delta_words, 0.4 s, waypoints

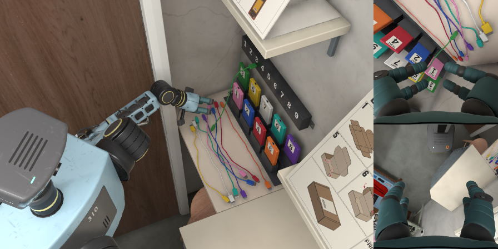R -130 675 122, 0 100 0, 49 0 87, 112, tips 19 -66 131, 19 66 131, -19 66 131, -19 -66 131. L 7 1076 877, 65 72 24, -72 47 52, 26, tips 19 21 109, 19 -21 109, -19 -21 109, -19 21 109. Base. Camera 1240, -5 80 60, 100 6 0

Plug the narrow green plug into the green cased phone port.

R right 0 L right 8 down 83 away 6 tipaway 27 cw 25 tipleft 10 open 1t500500500i500500500m500500500r500500500 B500500500
